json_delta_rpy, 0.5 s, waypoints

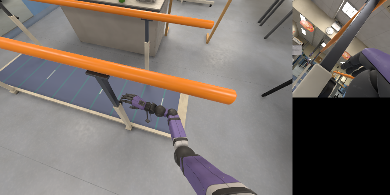R 439 -325 618, 85 -2 -53, 53 -3 85, 86, tips 16 -3 122, 21 98 121, 4 98 123, -13 99 119, -28 97 101. Base. Camera 219 -63 1288, 14 -46 -88, -96 -29 0

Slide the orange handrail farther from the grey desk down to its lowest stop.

{"arm": {"position": {"x": -42.6, "y": 68.8, "z": 138.0}, "rotation": {"roll": -1.9, "pitch": -9.7, "yaw": -31.6}, "grip": 0.93, "thumb": {"thumb_x": -1.1, "thumb_y": -0.4, "thumb_z": 0.2}, "index": {"index_x": -0.1, "index_y": -0.9, "index_z": 0.2}, "middle": {"middle_x": 0.1, "middle_y": 0.0, "middle_z": -0.1}, "ring": {"ring_x": 0.1, "ring_y": 0.1, "ring_z": -0.2}, "little": {"little_x": 0.0, "little_y": 0.1, "little_z": -0.4}}, "base": {"forward": -0.1, "left": 0.0, "turn_left": 0.0}}
